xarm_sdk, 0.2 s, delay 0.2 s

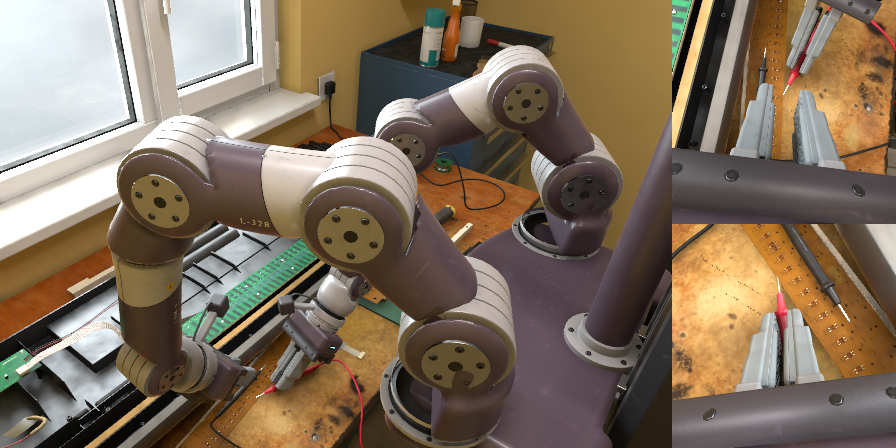R 369 106 780, 19 62 -76, 96 -29 0, 9. L 382 192 872, 8 -65 -75, -100 -4 -8, 20. Base. Camera -62 572 1553, 48 -67 -57, -80 -60 4
right.set_servo_cartesian([369.4, 106.1, 780.0, 180.0, -40.5, 73.3])
right.set_gripper_position(77)
left.set_servo_cartesian([382.2, 192.0, 872.0, -174.2, -41.0, -91.4])
left.set_gripper_position(185)
base.move(0.0, 0.0, 0.0)

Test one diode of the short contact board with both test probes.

right.set_servo_cartesian([369.8, 106.1, 781.3, 180.0, -40.5, 73.3])
right.set_gripper_position(213)
left.set_servo_cartesian([380.6, 196.3, 877.0, -172.3, -38.7, -97.8])
base.move(0.0, -0.1, 0.0)
